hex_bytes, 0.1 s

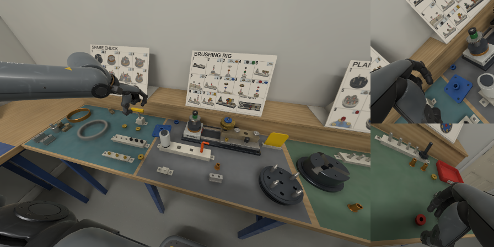R 827 464 0, 0 100 0, 70 0 71, 38, tips 16 19 123, 26 74 125, 6 74 125, -13 40 67. L -211 312 439, -1 100 0, -43 0 -90, 29, tips 17 -15 108, 27 -77 109, 6 -44 75, -13 -40 67. Base. Head 15 42. Camera 1400, 0 67 74, 100 0 0

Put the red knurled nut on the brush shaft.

7FC85D87F8008008009A3800800800800800800800800800800800800800800800800800800B08800800800800800800800800800800800800800800800800800
